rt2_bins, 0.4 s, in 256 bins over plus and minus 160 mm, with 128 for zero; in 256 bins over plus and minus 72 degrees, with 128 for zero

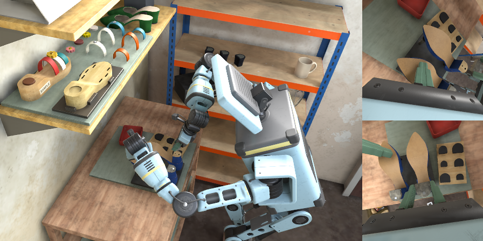R 458 18 184, 42 -6 -91, -13 -99 0, 38. L 595 89 150, -7 -47 -88, -94 -27 22, 0. Base. Camera 374 1098 1283, 5 -75 -66, -99 -12 6

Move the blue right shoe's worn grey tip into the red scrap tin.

0 178 99 127 129 126 131 197 128 128 128 128 128 128 254 128 128 128
